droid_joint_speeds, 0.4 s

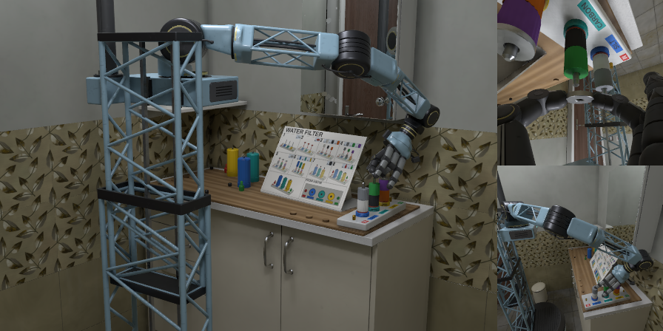R joints 62 92 57 57 130 -96 -55, 597 -402 1030, -47 45 -76, -73 -68 5, 32, tips 0 -30 158, 30 100 175, 0 26 161, -30 94 176. Torso joints 851. Base. Camera -1356 -1179 1493, 81 54 -20, 56 -83 0

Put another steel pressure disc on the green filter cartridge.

[-0.04, 0.06, -0.01, -0.07, -0.02, 0.02, -0.02, 0.88, 0.000, 0.000, 0.000, 0.000, 0.000, 0.000, 0.000, 0.000, 0.000, 0.000, 0.000, 0.000, 0.000, 0.000, 0.000, 0.000]
